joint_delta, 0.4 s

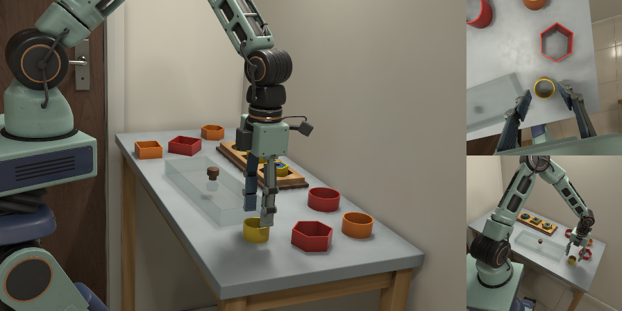R joints 16 41 -45 112 42 44 -66, 309 -356 63, 0 -1 -100, -34 -94 1, 67. Torso joints 345. Base. Camera -462 -1088 522, 65 69 -31, 74 -67 6

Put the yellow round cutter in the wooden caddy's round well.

R518520525502521475484500 B500500500
